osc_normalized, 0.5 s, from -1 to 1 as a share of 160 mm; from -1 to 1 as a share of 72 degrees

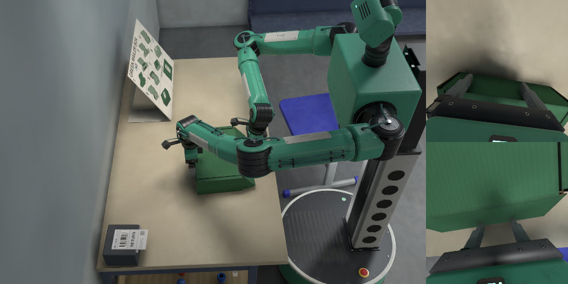R 446 -32 47, 20 2 -98, 7 -100 0, 60. L 676 34 58, 1 0 -100, 7 -100 0, 109. Base. Camera 593 1193 1441, 0 -68 -74, -100 3 -3

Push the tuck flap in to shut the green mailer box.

[0.218, 0.016, -0.065, 0.000, 0.000, 0.000, -0.09, 0.001, 0.003, 0.001, 0.004, 0.002, 0.001, -0.98, 0.000, 0.000, 0.000]
